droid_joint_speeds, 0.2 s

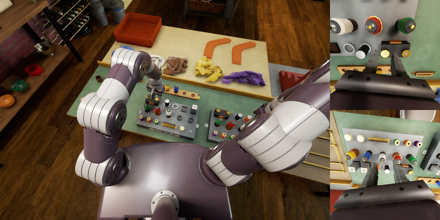R joints 52 12 33 106 0 28 -52, 269 -451 231, 1 -1 -100, -1 100 -1, 41. L joints -18 42 31 73 0 32 -8, 488 51 128, 1 0 -100, 44 90 0, 35. Torso joints 809. Base. Head 0 62. Camera 7 -2 866, 47 0 -88, 0 -100 0

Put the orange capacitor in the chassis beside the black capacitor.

[0.00, 0.00, 0.00, 0.00, 0.00, 0.00, 0.01, 0.57, 0.00, -0.16, -0.04, 0.08, 0.00, 0.12, 0.00, 0.62, 0.000, 0.000, 0.000, 0.00, 0.00, 0.00]
